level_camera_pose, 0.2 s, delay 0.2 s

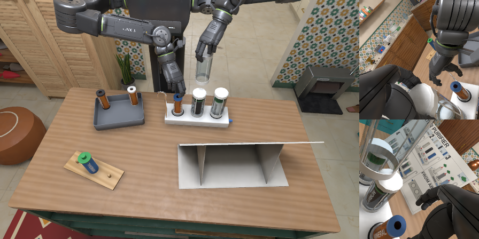R -3 583 583, -1 100 0, 50 0 -86, 60, tips 13 3 105, 20 75 105, 6 76 105, -9 34 55, -18 33 50. L 97 447 619, -1 100 0, 62 1 79, 49, tips 13 -7 105, 20 -68 105, 5 -69 105, -9 -36 47, -18 -35 42. Base. Camera 775, 1 80 59, 100 -2 0
R499646396499600500550500414060t500500500i500500500m500500500r500500500l500500500 L524612405499600500562501579049t500500500i500500500m500500500r500500500l500500500 B500500500

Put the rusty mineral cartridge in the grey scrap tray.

R501648397500600500551500414061l501500500 L524612405499600500562501579034t503467493i499516498m500516496
